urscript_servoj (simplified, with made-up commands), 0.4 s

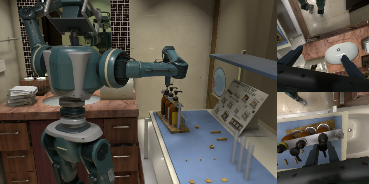R joints 83 47 -72 81 -96 102 -95, 530 -303 1098, -1 1 -100, 80 60 0, 24. L joints -16 142 54 89 143 -109 42, 346 231 1414, 0 0 -100, 0 100 0, 110. Torso joints 493. Base. Camera -854 -758 1462, 87 41 -28, 43 -90 0
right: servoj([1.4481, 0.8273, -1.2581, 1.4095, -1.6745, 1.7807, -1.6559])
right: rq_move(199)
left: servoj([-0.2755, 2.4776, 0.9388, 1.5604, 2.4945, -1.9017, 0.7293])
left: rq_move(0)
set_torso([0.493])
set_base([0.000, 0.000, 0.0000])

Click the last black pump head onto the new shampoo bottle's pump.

right: servoj([1.4105, 0.8270, -1.2708, 1.4003, -1.6917, 1.7387, -1.6673])
right: rq_move(219)
left: servoj([-0.2840, 2.4865, 0.9388, 1.5501, 2.4939, -1.9008, 0.7255])
